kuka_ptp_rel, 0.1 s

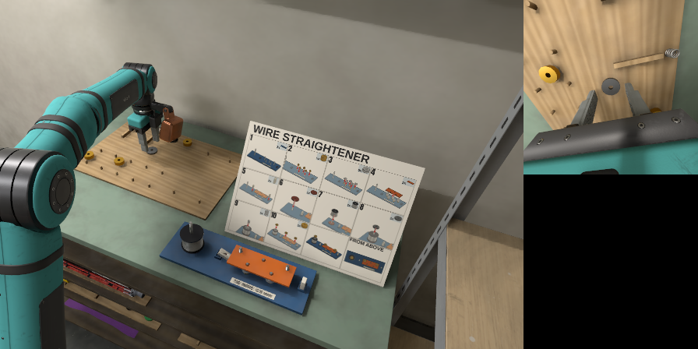R joints 2 24 80 0 75 110, 889 -29 44, 0 0 -100, 93 -37 0, 50. Camera -41 -347 763, 74 -4 -67, 1 -100 7

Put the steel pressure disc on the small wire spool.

PTP_REL {A1 0.01, A2 0.13, A3 0.55, A4 0.00, A5 -0.68, A6 -0.01}
